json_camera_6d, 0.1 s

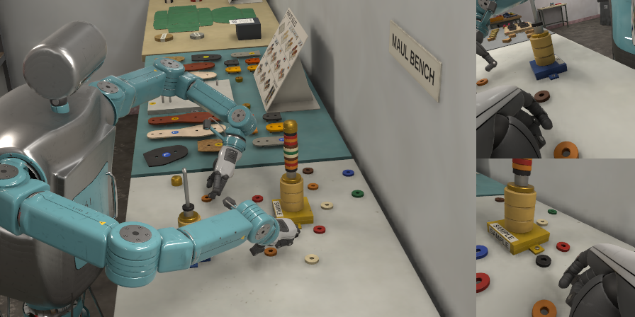R 78 207 1608, -18 60 78, 88 -26 40, 29, tips 16 16 107, 16 78 108, 6 43 74. L -80 95 1864, -45 83 33, -9 -41 91, 29, tips 16 -16 107, 16 -78 107, 6 -43 74. Base. Camera 902, -5 -90 -43
{"right": {"position": [0.078, 0.207, 1.608], "rotation": [-0.442, -0.756, 0.482, 0.880, -0.259, 0.399], "gripper": 0.029, "thumb": [0.016, 0.016, 0.107], "index": [0.016, 0.078, 0.108], "middle": [0.006, 0.043, 0.074]}, "left": {"position": [-0.080, 0.095, 1.864], "rotation": [-0.888, -0.378, -0.262, -0.094, -0.409, 0.908], "gripper": 0.029, "thumb": [0.016, -0.016, 0.107], "index": [0.016, -0.078, 0.107], "middle": [0.006, -0.043, 0.074]}, "base": [0.000, 0.000, 0.000]}

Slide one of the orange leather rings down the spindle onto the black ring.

{"right": {"position": [0.078, 0.207, 1.608], "rotation": [-0.442, -0.756, 0.482, 0.879, -0.260, 0.399], "gripper": 0.030, "thumb": [0.016, 0.016, 0.108], "index": [0.016, 0.078, 0.108], "middle": [0.006, 0.043, 0.074]}, "left": {"position": [-0.085, 0.107, 1.870], "rotation": [-0.888, -0.378, -0.263, -0.094, -0.410, 0.907], "gripper": 0.022, "thumb": [0.016, -0.021, 0.106], "index": [0.016, -0.072, 0.107], "middle": [0.006, -0.044, 0.074]}, "base": [0.000, 0.000, 0.000]}
